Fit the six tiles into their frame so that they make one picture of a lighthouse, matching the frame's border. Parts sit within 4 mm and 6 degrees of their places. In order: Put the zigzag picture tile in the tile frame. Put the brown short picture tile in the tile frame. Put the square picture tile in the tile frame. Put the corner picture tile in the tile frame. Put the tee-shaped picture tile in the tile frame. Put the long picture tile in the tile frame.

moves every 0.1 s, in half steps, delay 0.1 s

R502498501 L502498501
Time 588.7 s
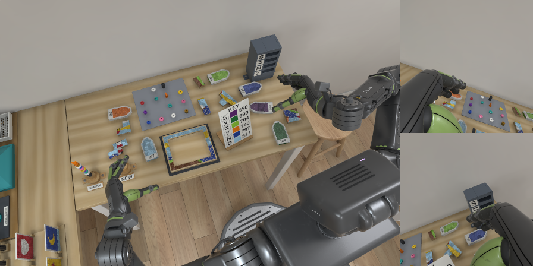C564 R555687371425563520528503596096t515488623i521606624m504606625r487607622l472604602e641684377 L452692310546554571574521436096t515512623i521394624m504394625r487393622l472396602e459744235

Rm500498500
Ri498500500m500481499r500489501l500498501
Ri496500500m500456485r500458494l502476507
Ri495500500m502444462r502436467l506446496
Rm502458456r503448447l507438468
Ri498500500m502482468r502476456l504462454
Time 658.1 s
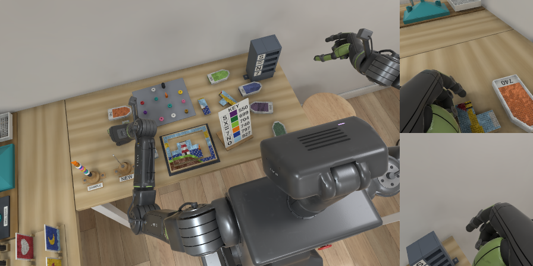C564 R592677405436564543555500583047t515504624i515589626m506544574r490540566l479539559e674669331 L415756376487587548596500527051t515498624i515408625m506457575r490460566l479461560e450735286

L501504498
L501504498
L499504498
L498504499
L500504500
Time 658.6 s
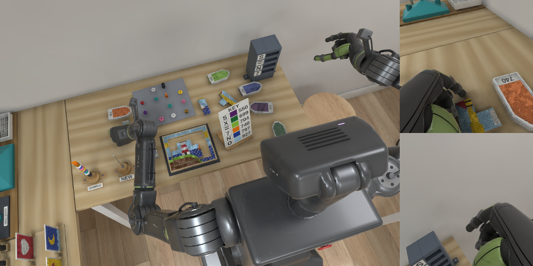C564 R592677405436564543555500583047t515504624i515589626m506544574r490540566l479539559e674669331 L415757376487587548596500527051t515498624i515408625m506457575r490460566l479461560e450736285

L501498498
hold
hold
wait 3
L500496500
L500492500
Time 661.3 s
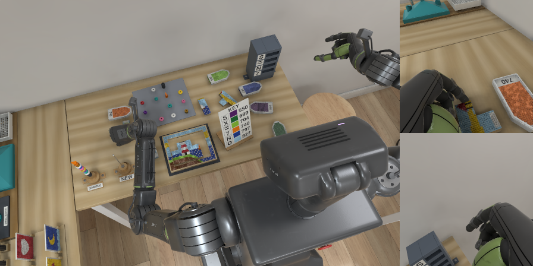C564 R592677405436564543555500583047t515504624i515589626m506544574r490540566l479539559e674669331 L414756376486587548596500527033t515487624i515422625m506457567r490460559l479460554e450736286

L513464497499512502500
L524462494501522504500m500500497l500499498
L533468494502532507500
L537478493500536506500m500499498r500499499l500499499
L537484493501538504500
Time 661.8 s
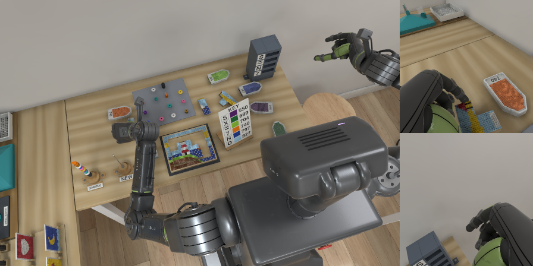C564 R592677405436564543555500583047t515504624i515589626m506544574r490540566l479539559e674669331 L420749376491586550599503512033t515487624i515422625m506457564r490459557l478459552e447735282

L536490495501538504500e478486459
L535492495501536504500m500499500r499499499e477484461
L535494495501536502500e479484463
L534494497501536502500e479482463
L532494496501538504500
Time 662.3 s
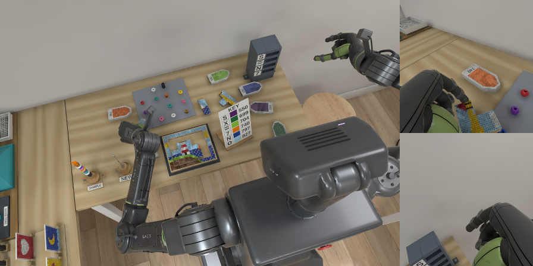C564 R592677404436564543555500583047t515504624i515589626m506544574r490540566l479539559e674669331 L431747375507586551596508474034t515487624i515422625m506455563r490458556l478458551e442731271

L532496496501538502500
L530498496501536502500
L530498496499536502500
L528498495499536502500
L528496497499536502500
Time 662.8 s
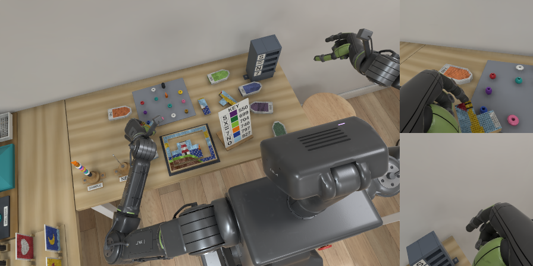C564 R592677404436564543555500583047t515504624i515589626m506544574r490540566l479539559e674669331 L440746374521586546581511443034t515487624i515422625m506455563r490458556l478458551e437725264

L526496497497536503500
L526498497497536503500
L526498497497538503500
L526496497495538503500
L524496496495536503500
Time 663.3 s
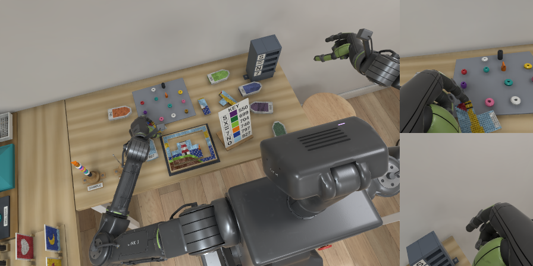C564 R592677404436564543555500583047t515504624i515589626m506544574r490540566l479539559e674669331 L448746373532588534556511418034t515487624i515422625m506455563r490458556l478458551e430716262

L521496497497534503500
L521496497497536503500
L521496497495536503500
L521496497497536505500
L521496497497536505500
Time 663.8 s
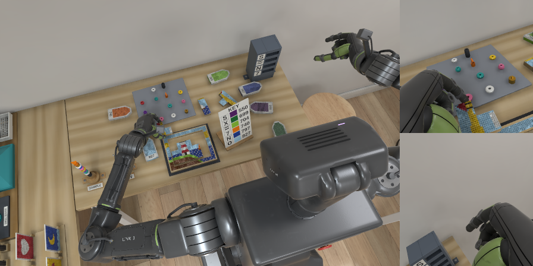C564 R592677404436564543555500583047t515504624i515589626m506544574r490540566l479539559e674669331 L454746372538591518526508404034t515487624i515422625m506455563r490458556l478458551e425709265

L522496496495536505500
L520496495497536505500
L519496497497536505500
L519496497497536505500
L518496495498538506500
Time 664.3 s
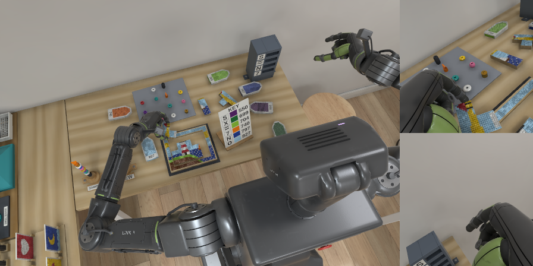C564 R592677404436564543555500583047t515504624i515589626m506544574r490540566l479539559e674669331 L460745370537593501492505400034t515487624i515422625m506455563r490458556l478458551e425708271

L518496495498538506500
L516496494497536505500
L514496493497536503500
L514496493498536501500
L514494493498536501500
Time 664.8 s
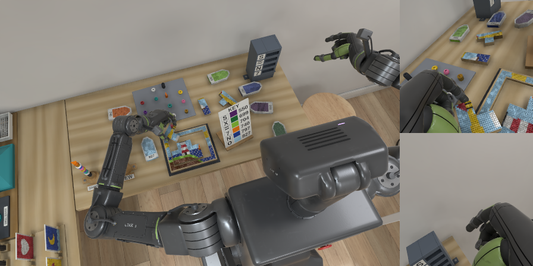C564 R592677404436564543555500583047t515504624i515589626m506544574r490540566l479539559e674669331 L464745369531594487458501409034t515487624i515422625m506455563r490458556l478458551e426710279

L512494493498538501500
L512496493498538501500
L510496492496536499500
L508496492495536497500
L506496491495536497500
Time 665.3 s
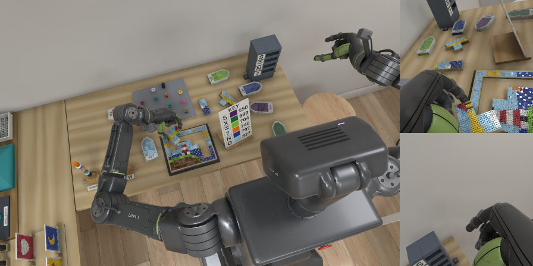C564 R592677405436564543555500583047t515504624i515589626m506544574r490540566l479539559e674669331 L467744367524594475430499429034t515487624i515422625m506455563r490458556l478458551e429711289

L506496491495536497500
L506498491491536494500
L504500493489534493500
L502504492489534495500
L500508492489532495500
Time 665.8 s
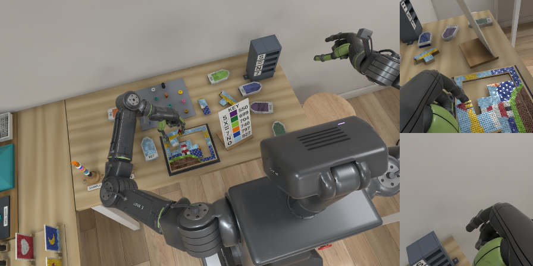C564 R592677405436564543555500583047t515504624i515589626m506544574r490540566l479539559e674669331 L468744364518590461410499456034t515487624i515422625m506455563r490458556l478458551e434711301

L502514492491524495500
L502516494493514496500
L499512496496508499500
hold
hold
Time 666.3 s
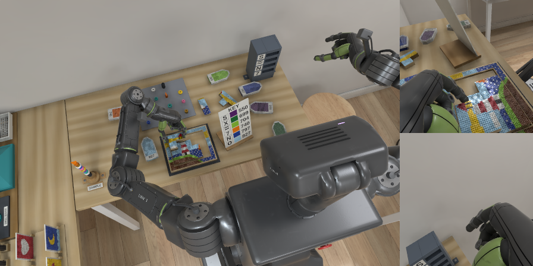C564 R592677405436564543555500583047t515504624i515589626m506544574r490540566l479539559e674669331 L468748363514587452404499472034t515487624i515422625m506455563r490458556l478458551e438711308

hold
L496504501502498501500
L491510504
L493512502
L498510499
L501510498
